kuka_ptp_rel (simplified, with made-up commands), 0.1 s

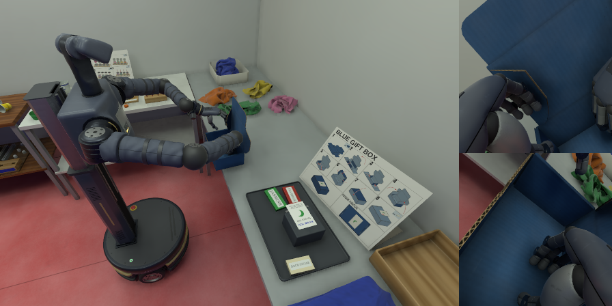R joints 83 22 -108 69 126 -43 -62, 581 -28 17, 3 1 -100, 3 100 1, 39, tips 16 18 124, 21 72 125, 4 73 125, -13 74 122, -27 77 109. L joints 63 41 -78 119 12 -73 80, 573 96 136, 40 -10 -91, -91 4 -41, 44, tips 15 -17 124, 21 -74 125, 4 -77 125, -12 -77 122, -27 -80 109. Torso joints 647. Base. Camera 345 -945 867, 19 73 -66, 96 -27 -2

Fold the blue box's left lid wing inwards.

R: PTP_REL {A1 0.02, A2 0.04, A3 -0.01, A4 0.07, A5 -0.01, A6 0.02, A7 0.02}
R: GRIP(24.3)
L: PTP_REL {A1 -0.07, A2 -0.70, A3 -0.28, A4 1.01, A5 -0.83, A6 -2.17, A7 0.00}
L: GRIP(41.4)
L: SET_thumb({thumb_x -0.1, thumb_y -4.4, thumb_z -0.4})
L: SET_index({index_x -0.2, index_y 2.8, index_z -0.1})
L: SET_ring({ring_x 0.0, ring_y 0.9, ring_z 0.0})
L: SET_little({little_x 0.0, little_y 1.4, little_z 0.0})
